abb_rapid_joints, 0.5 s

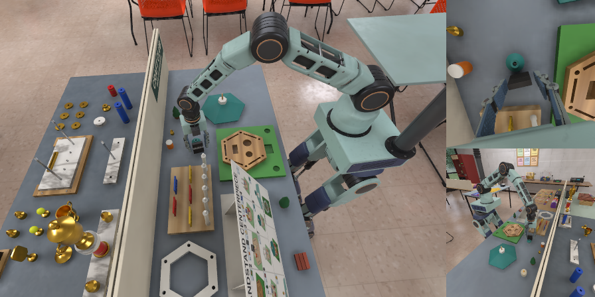R joints 8 58 -9 84 12 40 59, 579 -139 803, -1 0 -100, -99 -15 1, 64. Torso joints 391. Base. Camera 536 498 1659, -6 -57 -82, -99 14 -2
MoveAbsJ [8.2,57.6,-9.2,83.6,12.4,40.3,58.9], vmax, fine, tool0;
g_MoveTo 64.3;
Set_torso [391.3];
Set_base [0.0,0.0,0.0];

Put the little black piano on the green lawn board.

MoveAbsJ [8.1,57.5,-9.3,83.9,12.4,39.8,58.9], vmax, fine, tool0;
g_MoveTo 42.3;
